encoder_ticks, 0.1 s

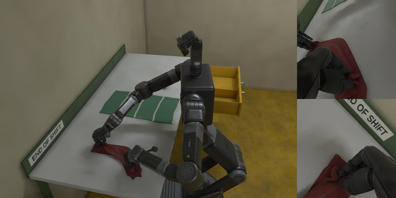R joints 69 -8 -85 57 28 -70 74, 569 129 826, 4 0 -100, 100 0 4, 0, tips 16 35 124, 24 47 125, 4 45 125, -12 47 122, -27 49 109. L joints 3 74 -24 121 85 -46 -34, 327 267 826, 1 -3 -100, -48 88 -4, 0, tips 14 -33 125, 19 -49 125, 4 -48 126, -13 -47 121, -28 -49 109. Torso joints 300. Base. Camera 101 1240 1932, 11 -82 -56, -99 -10 -5
2830,1952,1081,2700,2367,1246,2894,0,16,35,124,24,47,125,4,45,125,-12,47,122,-27,49,109,2087,2886,1771,3427,3018,1528,1657,0,14,-33,125,19,-49,125,4,-48,126,-13,-47,121,-28,-49,109,300,0,0,2048

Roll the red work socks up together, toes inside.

2827,1953,1080,2698,2363,1250,2895,0,18,55,117,19,35,120,5,40,122,-12,47,122,-27,49,109,2087,2884,1769,3424,3015,1528,1655,0,18,-60,115,19,-36,119,5,-40,122,-13,-47,121,-28,-50,109,300,0,0,2048
